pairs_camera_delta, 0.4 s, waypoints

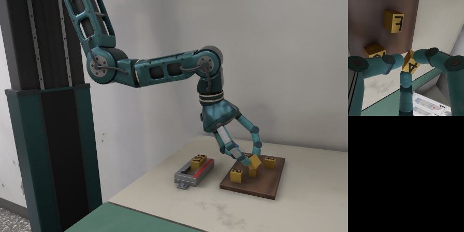R 171 97 598, 52 83 -20, 39 -44 -81, 20, tips 0 -12 148, 18 10 152, -19 11 152. Camera 1129, -4 -97 -22

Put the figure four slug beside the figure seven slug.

position x=-32 y=-5 z=+11 rotation rx=-17.5 ry=-34.3 rz=+1.7 grip=-15 thumb thumb_x=+0 thumb_y=+0 thumb_z=+0 index index_x=-12 index_y=-6 index_z=-6 middle middle_x=+12 middle_y=-7 middle_z=-6
